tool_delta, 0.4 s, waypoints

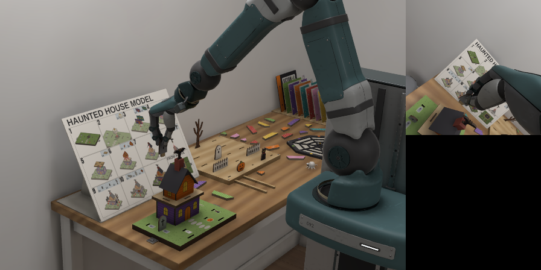R -87 580 1502, -3 100 7, -80 -6 59, 0, tips 15 39 124, 21 54 125, 4 53 126. Base. Camera 1620, 1 35 94, 100 -3 0

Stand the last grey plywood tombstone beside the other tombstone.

R499500501t501509497i499495499m500496498 B557500502
